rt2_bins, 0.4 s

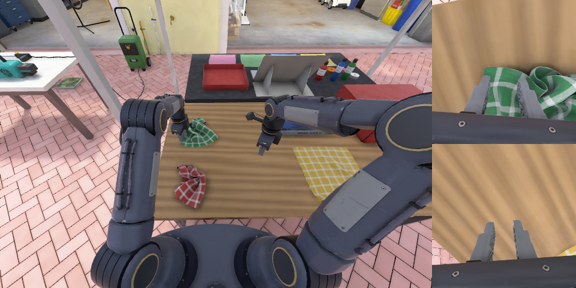R 445 -196 152, 0 1 -100, 87 -50 0, 24. L 617 178 40, 0 0 -100, 97 -24 0, 36. Base. Head 0 52. Camera 49 -1 693, 62 0 -78, 0 -100 0

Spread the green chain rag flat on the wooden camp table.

0 128 128 128 128 128 128 200 129 128 113 128 128 140 165 128 128 128 128 128
